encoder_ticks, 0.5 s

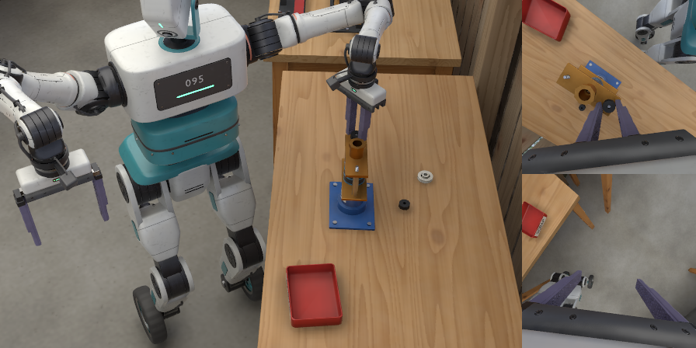R joints -31 138 40 66 127 -104 10, 472 -407 1193, 0 0 -100, 0 -100 0, 128. L joints 128 75 -108 118 -73 101 -34, 358 347 1033, 0 0 -100, -98 -21 0, 32. Torso joints 346. Camera 1532 -491 2301, -64 31 -70, 45 89 -2
1696,3615,2508,2798,3495,864,2159,128,3502,2901,815,3394,1218,3200,1656,32,346

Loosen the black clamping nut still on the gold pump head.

1696,3615,2508,2798,3495,864,2159,128,3499,2901,818,3394,1218,3201,1776,0,346
